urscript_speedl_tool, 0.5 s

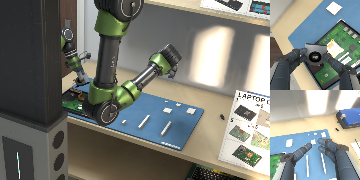R 194 733 1546, 37 68 63, 88 -3 -48, 15, tips 0 -17 146, 12 16 146, -12 15 147. L -199 866 1713, 26 87 42, 34 32 -88, 41, tips 0 29 145, 12 -29 147, -12 -29 147. Base. Camera 1854, 3 47 88, 100 -7 0

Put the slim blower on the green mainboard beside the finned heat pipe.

speedl(in_tool([0.000, 0.000, 0.000, 0.00, 0.00, 0.00]), a=5) # right
rq_move(224) # right
set_thumb([0.000, 0.000, 0.000]) # right
set_index([0.000, 0.000, 0.000]) # right
set_middle([0.000, 0.000, 0.000]) # right
speedl(in_tool([-0.084, -0.027, 0.012, -0.17, -0.60, -1.01]), a=5) # left
rq_move(202) # left
set_thumb([0.000, 0.000, 0.000]) # left
set_index([0.000, 0.000, 0.000]) # left
set_middle([0.000, 0.000, 0.000]) # left
set_base([0.000, 0.000, 0.000])
